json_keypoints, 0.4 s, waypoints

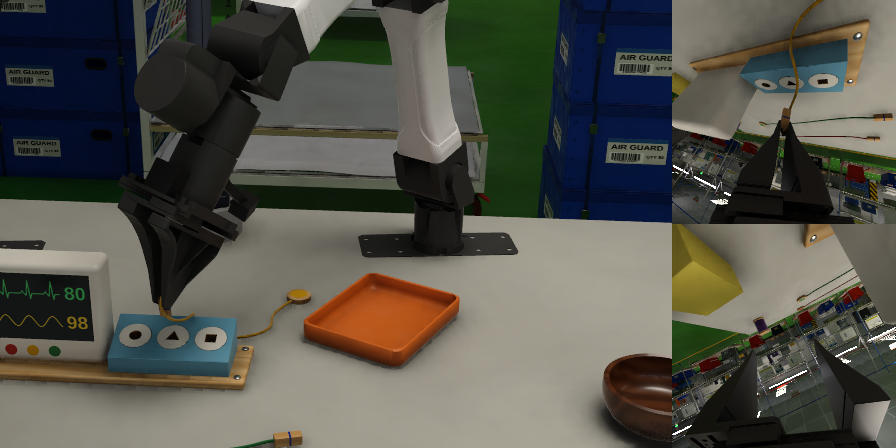R 361 -297 104, 88 8 -48, 6 96 27, 75. L 369 -18 92, 38 -45 -81, 61 78 -15, 9. Camera 1276 74 549, -92 7 -39, 7 100 1
{"right": {"points": [255.6, -306.2, 161.2, 357.7, -342.6, 91.2, 363.6, -251.3, 116.8]}, "left": {"points": [323.4, 36.7, 188.9, 377.4, -6.4, 89.7, 360.0, -28.9, 94.2]}}

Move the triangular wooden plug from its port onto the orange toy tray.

{"left": {"points": [257.0, 158.5, 198.8, 317.6, 124.3, 100.5, 306.6, 107.6, 101.6]}}
